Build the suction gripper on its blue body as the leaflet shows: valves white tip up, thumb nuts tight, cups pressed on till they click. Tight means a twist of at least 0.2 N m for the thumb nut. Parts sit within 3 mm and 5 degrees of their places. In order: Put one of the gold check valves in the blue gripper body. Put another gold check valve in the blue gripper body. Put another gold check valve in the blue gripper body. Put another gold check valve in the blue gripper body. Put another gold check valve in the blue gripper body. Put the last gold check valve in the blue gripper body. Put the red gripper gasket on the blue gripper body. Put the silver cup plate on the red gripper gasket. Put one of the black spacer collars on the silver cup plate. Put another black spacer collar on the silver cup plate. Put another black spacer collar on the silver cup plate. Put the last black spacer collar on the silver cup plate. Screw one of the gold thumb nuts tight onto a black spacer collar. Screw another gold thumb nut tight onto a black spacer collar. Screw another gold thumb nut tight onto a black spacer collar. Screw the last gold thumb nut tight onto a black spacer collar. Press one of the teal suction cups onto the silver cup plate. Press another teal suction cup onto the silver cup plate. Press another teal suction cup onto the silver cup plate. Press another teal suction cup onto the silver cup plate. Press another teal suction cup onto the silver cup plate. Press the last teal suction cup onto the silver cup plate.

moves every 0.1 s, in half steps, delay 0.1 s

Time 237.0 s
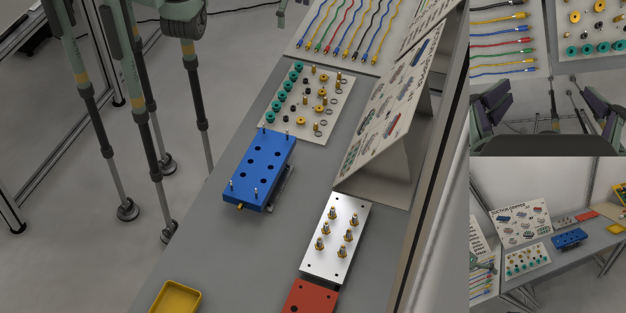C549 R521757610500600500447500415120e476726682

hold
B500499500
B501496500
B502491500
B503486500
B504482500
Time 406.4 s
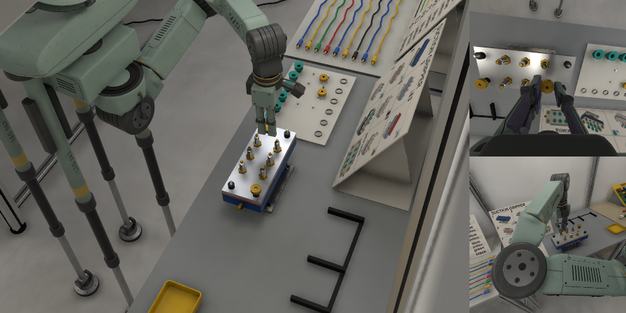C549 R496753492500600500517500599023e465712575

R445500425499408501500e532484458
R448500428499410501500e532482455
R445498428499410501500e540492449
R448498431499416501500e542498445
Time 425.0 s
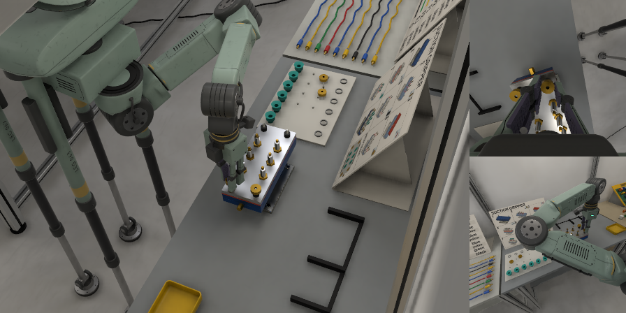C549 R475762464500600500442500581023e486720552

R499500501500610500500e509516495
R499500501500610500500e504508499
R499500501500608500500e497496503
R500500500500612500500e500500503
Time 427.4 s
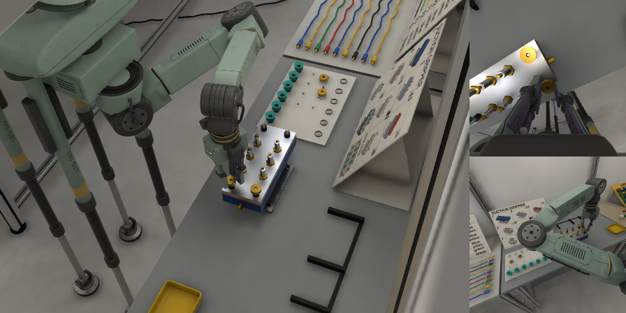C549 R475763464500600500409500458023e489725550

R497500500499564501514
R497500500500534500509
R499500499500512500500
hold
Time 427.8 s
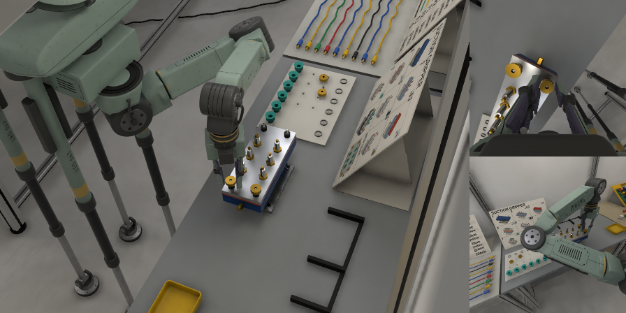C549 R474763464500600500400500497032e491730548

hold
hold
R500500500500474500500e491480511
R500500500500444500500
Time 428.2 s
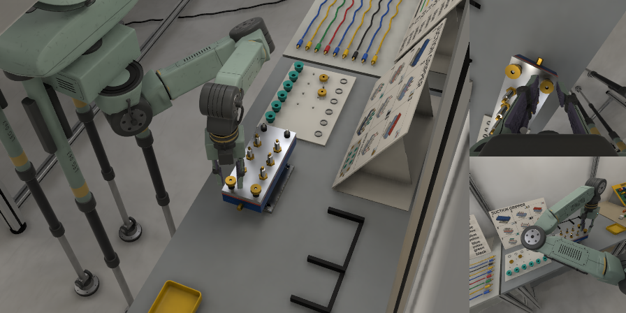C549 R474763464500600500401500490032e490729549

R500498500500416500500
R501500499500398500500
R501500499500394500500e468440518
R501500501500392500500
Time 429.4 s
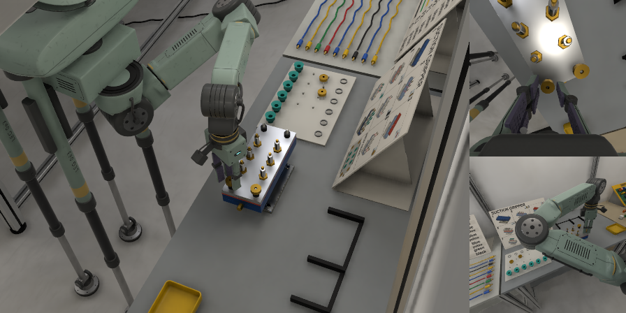C549 R474763464500600500576500435032e482713554

R501500501500390500500e499498501
R501500501500392500500e497494503
R500500500500388500500e501502501
R500500500499390501500e503508500
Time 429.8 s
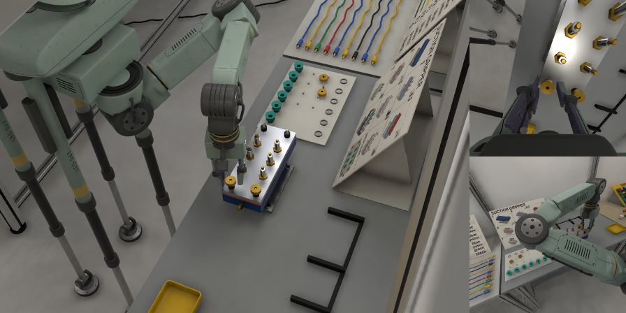C549 R475762464500600500599500512032e482713554

R500500500499392501500e496496501
R500500500501392501500e499496501
R499500501501392501500e501502499
R500500500500390500500e500502500
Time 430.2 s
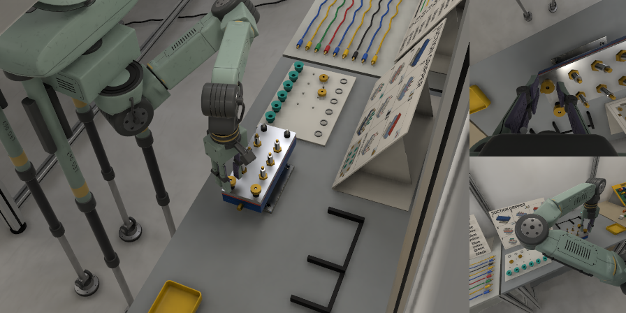C549 R475762464499600500560501580032e482713554

R500500500500390500500e500500500
R500500500500392500500e504506499
R500500500500390500500e500498500
R500500500501392501500e496492501
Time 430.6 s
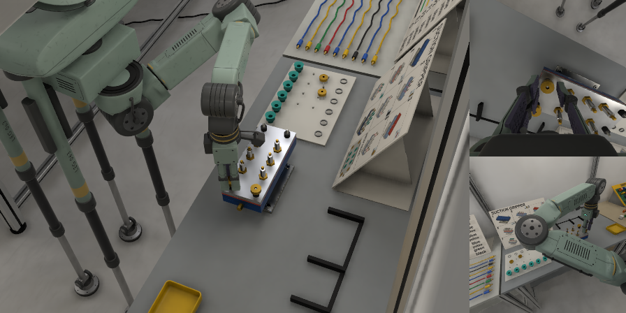C549 R475763464500600499482501598032e482713554

R499500501501390501500e500500500
R499500499500394500500e493488501
R499500499500412500500
R500500500500436500500
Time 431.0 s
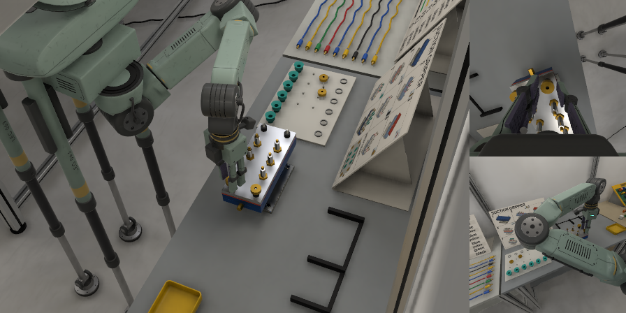C549 R474763464500600500420500559032e480709554

R500500500500468500500
hold
hold
R500500500500500500477
hold
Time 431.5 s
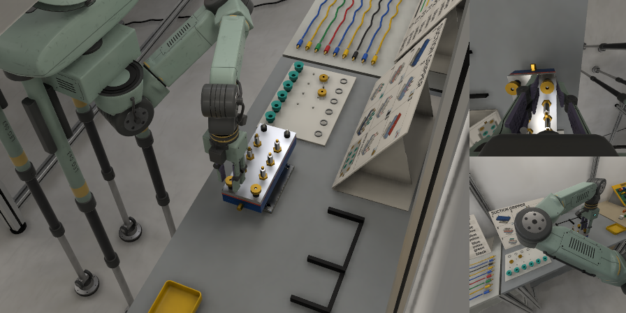C549 R474763464500600500412500547032e478707555

hold
hold
hold
hold
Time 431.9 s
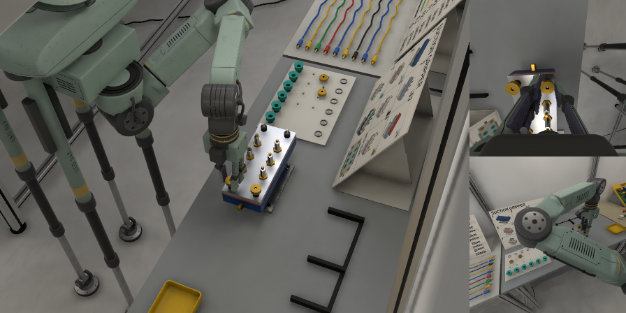C549 R474763464500600500412500547023e478706555

hold
hold
R500500500500526500500e514522498
R500500500500556500500
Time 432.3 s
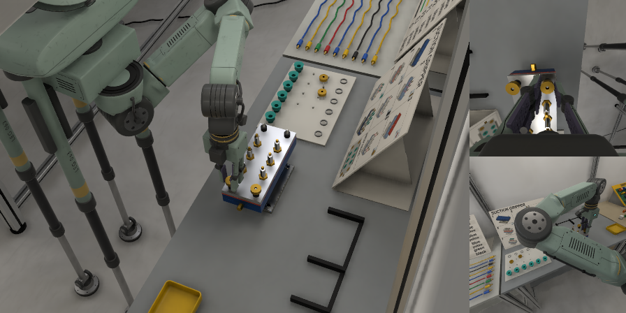C549 R474763464500600500413500549023e479708554

R500500500500582500500
R500500500500600500500
R500500500499606501500e535564487
R500500500499610501500e520540492
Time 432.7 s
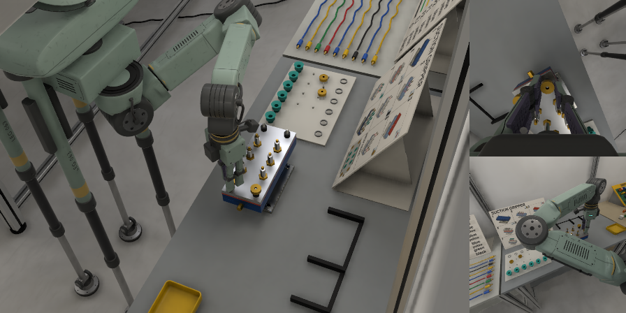C549 R474763464500600500460500591023e486720552

R500500500500610500500e510520496
R500500500499608499500e503508500
R500500500499610499500e496494504
R500500500500610500500e500500503
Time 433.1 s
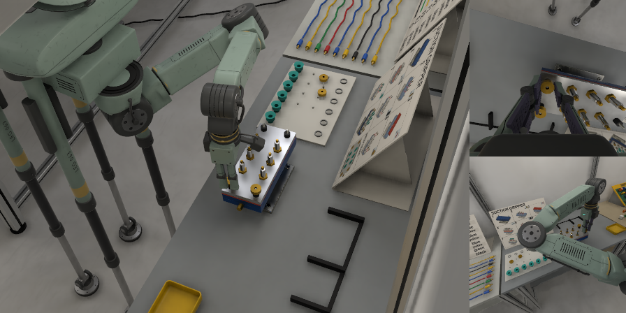C549 R475763464500600500539500592023e487721552

R500500500500610500500e501504499
R500500500500608500500e497496503
R500500500500608500500e500500500
R499500499500608500500e503504500
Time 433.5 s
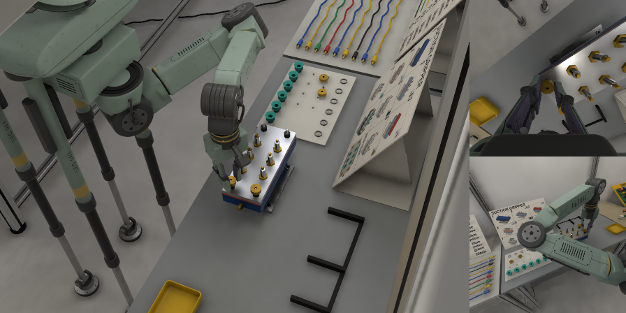C549 R475763464500600500594500534023e487722552

R499500499500608500500e499494501
R499500499500608500500e500498500
R499500499500610500500e503504497
R499500499500612500500e499496501
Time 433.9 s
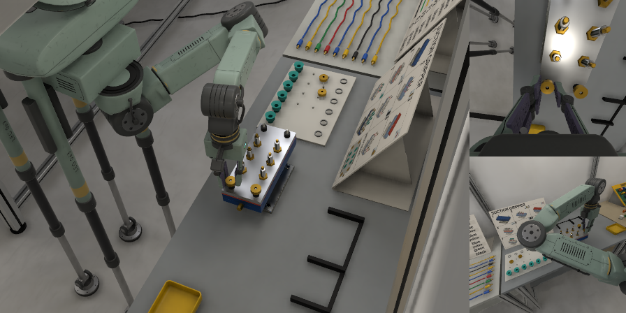C549 R475763464500600500589500455023e487722552

R499500499500608500500e501502501
R497500500500610500500e503506500
R497500500500610500500e501502499
R497500500500610500500e500500503
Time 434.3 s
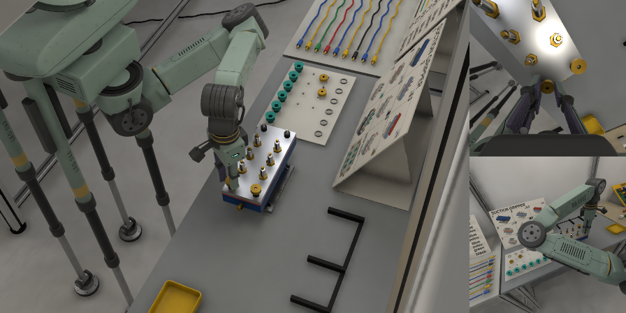C549 R475763464500600500527500404023e487722551

R497500500499608501500e500502503
R499500501499610501500e499500501
R499500501500610500500e500502503
R499500501499608499500e499500501
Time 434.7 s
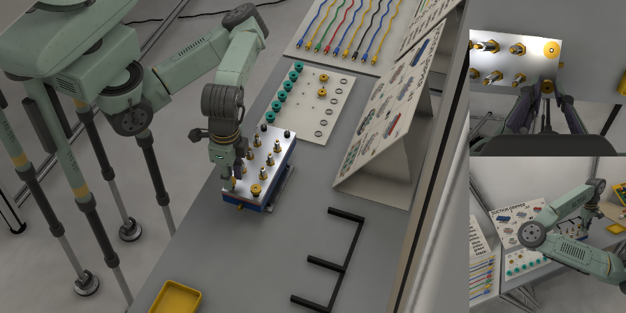C549 R475763464500600500449500414023e487722551

R499500501500610500500e506512497
R499500501500608500500e506512497
R499500501500588500500e507516496
R500500500500564500515
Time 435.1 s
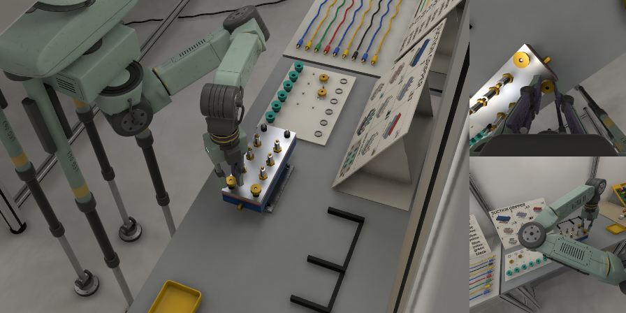C549 R474763464500600500403500475023e488724551

R500500500500534500509
R500500500500512500500
hold
hold
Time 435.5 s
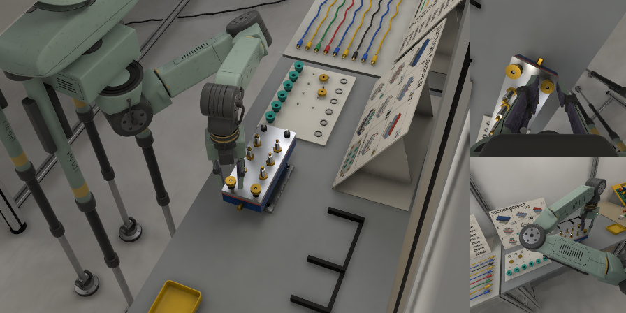C549 R474763464500600500400500497032e489727550

hold
R500500500500474500500
R500500500500444500500e484466512
R500498500500420500500
R500498500500404500500
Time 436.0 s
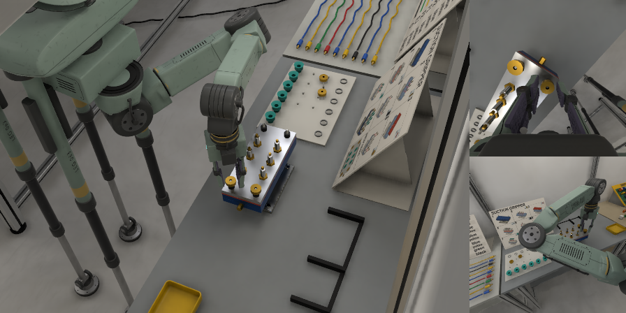C549 R474763464500600500405500470032e487721552

R500500500499394501500e467442514
R500500500499394501500e478466512
R500500500500394500500e496494501
R501500499500392500500e499498501
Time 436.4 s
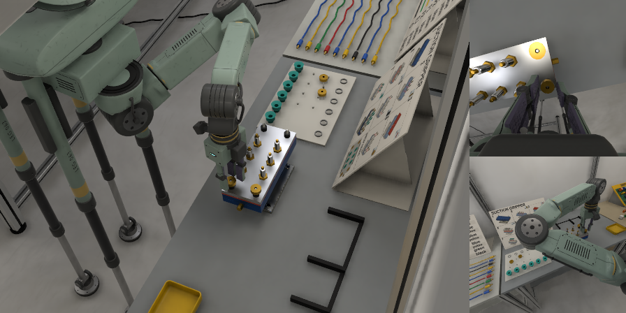C549 R474763464500600500453500412032e482713554

R501500499500392500500e500500500
R500500500500392500500e503506500
R500500500499394501500e499500501
R500500500499392501500e499498501
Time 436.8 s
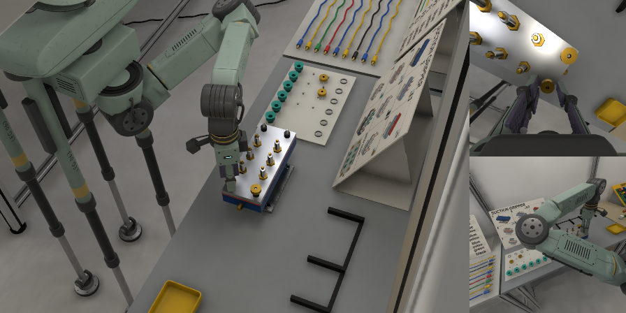C549 R475763464500600500531500405032e482713554

R500500500500392500500e503504500
R500500500501396501500e503504497
R501500501501394501500e500500500
R501500501500392500500e499498501
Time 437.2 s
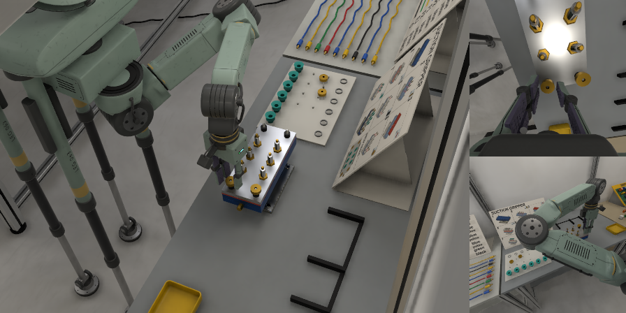C549 R475763464499600500590500455032e483713554

R500500500500392500500e499498501
R500500500500394500500e499500501
R500500500500394500500e499500501
R499500501500392500500e499498501
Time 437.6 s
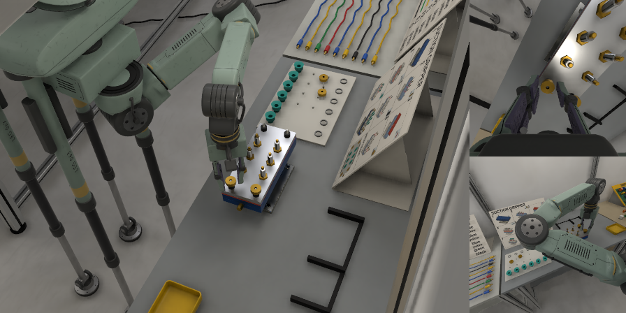C549 R475763464500600500594500534032e482713554

R499500501500392500500e500500500
R500500500500394500500e504508499
R500500500501392501500e500498500
R500500500501392501500e497494500
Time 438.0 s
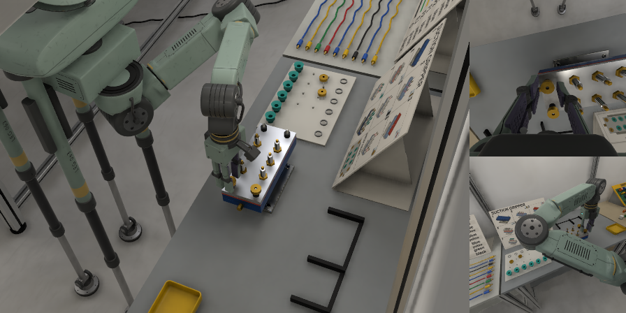C549 R475763464500600499542501591032e482713554

R500500500500394500500e503504500
R500500500500396500500e497496503
R500500500500416500500e499498501
R500500500500440500500e501502499
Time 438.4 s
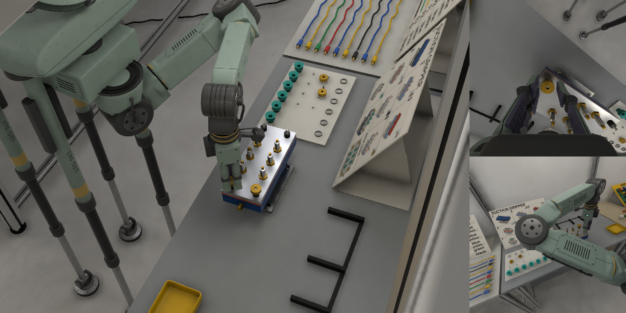C549 R475763464500600500466500594032e482713554

R499500499500468500500
hold
R499500501500498500500
R501500501500500500477
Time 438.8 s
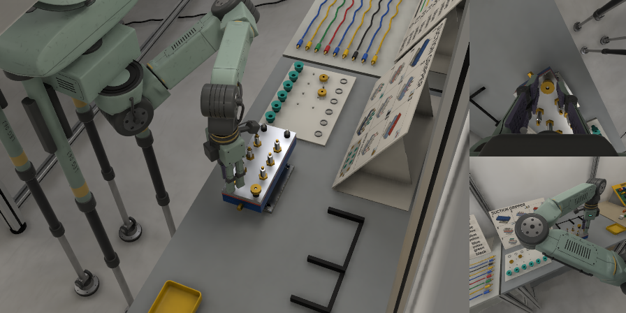C549 R474763464500600500447500585032e482712554

hold
hold
hold
hold
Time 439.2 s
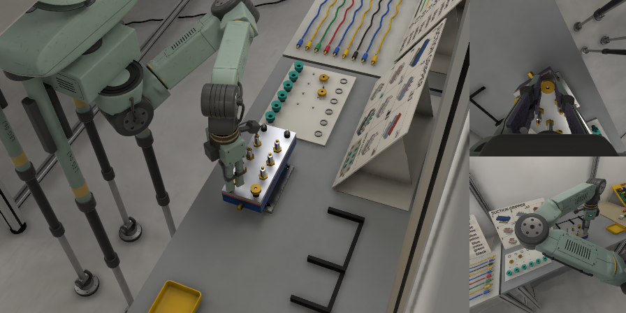C549 R474763464500600500447500585024e482712554

hold
hold
hold
R500500500500524500500
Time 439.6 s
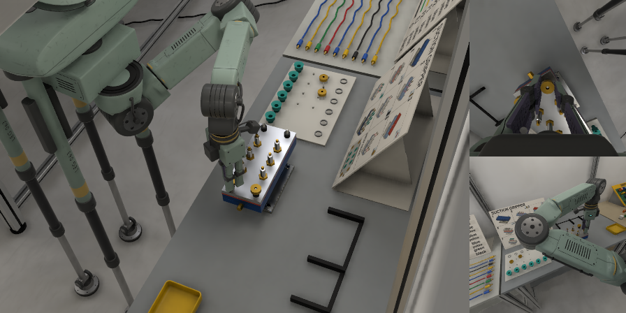C549 R474763464500600500447500585023e482712554

R500500500500554500500
R500500500500578500500e526548490
R500500500500594500500
R500500500500600500500e513526493
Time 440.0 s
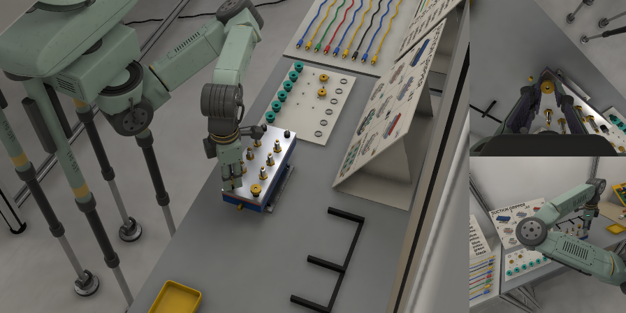C549 R474763464500600500490500599023e487721552

R500500500500602500500e500498500
R500500500500602500500e501502501
R500500500500602500500e501502499
R500500500500602500500e501502499
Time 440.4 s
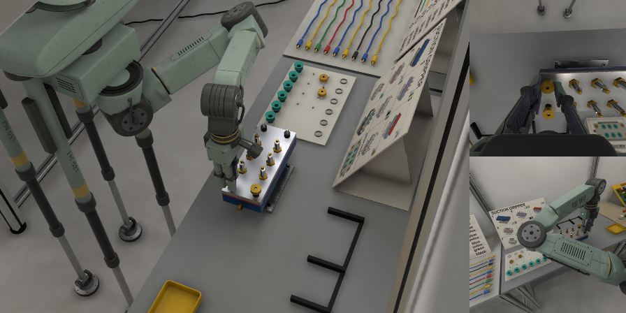C549 R475763464500600500561500579023e487722552

R500500500500604500500e501502499
R500500500500604500500e496492504
R500500500500604500500e499498501
R500500500500604500500e500500500
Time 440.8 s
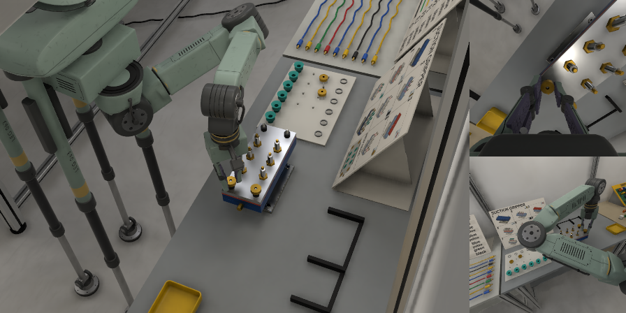C549 R475763464500600500599500514023e487721552

R499500499497606500500e499500501
R499500499499606501500e503506500
R499500499500604500500e501502499
R499498499500604500500e503504497
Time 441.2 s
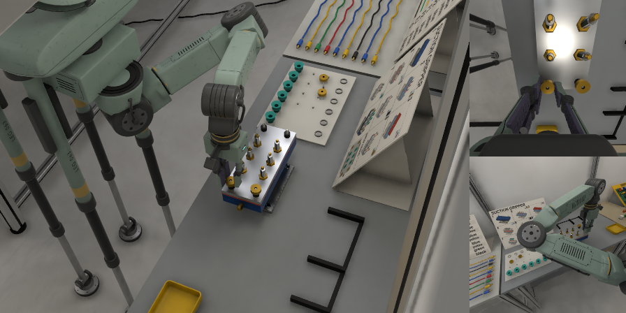C549 R475763464500600500580500440023e487722552

R499498499500604500500e501500499
R497500500500604500500e497492503
R499500501500604500500e500500500
R500500500500604500500e501504499
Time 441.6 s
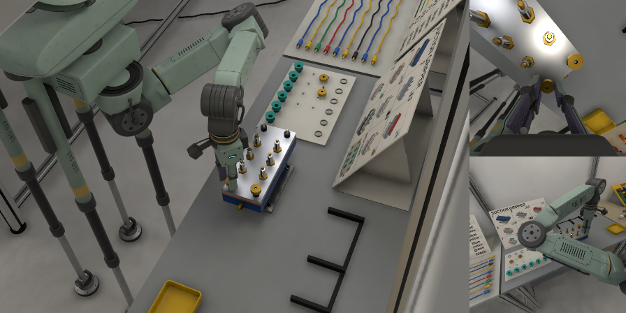C549 R474763464500600500515500401024e487722552

R501500499500606500500e500500500
R501500499499606499500e503506497
R501500499499606499500e501502499
R499500501500606500500e503506500
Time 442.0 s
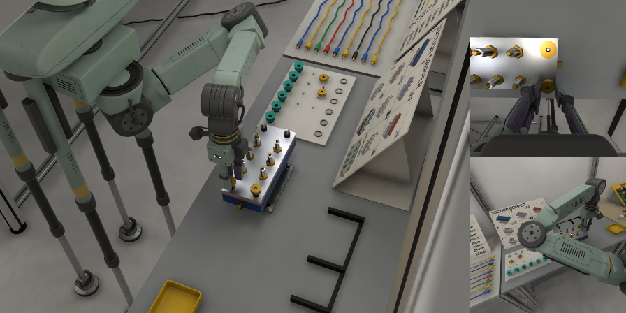C549 R474763464500600500442500418024e487722552

R500500500500604500500e500500500
R500500500500586500500
R499500499500564500500
R499500501500534500500
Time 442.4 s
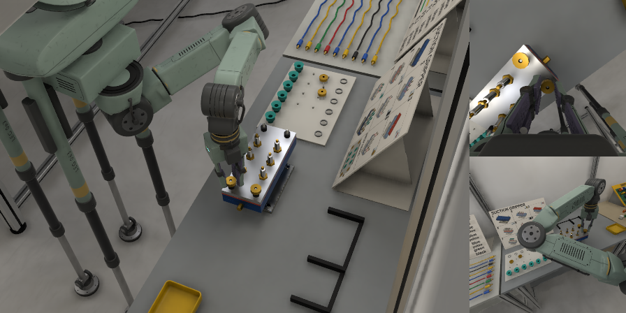C549 R474763464500600499404500472023e489725551

hold
hold
R500500500500502500514
R500500500500502500512
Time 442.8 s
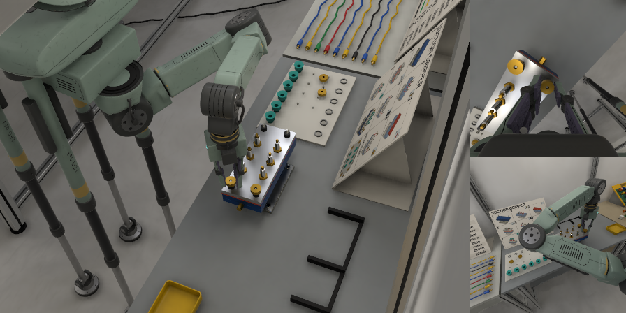C549 R474763464500600499402500481023e489726551

hold
hold
hold
hold
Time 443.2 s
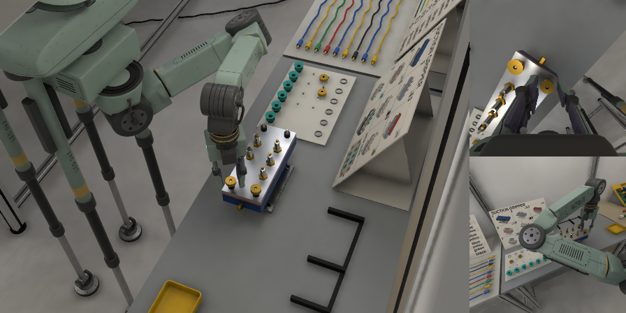C549 R474763464500600499402500482035e489726551

R500484500
R503466506500496500500e491478502
R517460528500486500500e480480526
R534464552500474500500e469488550
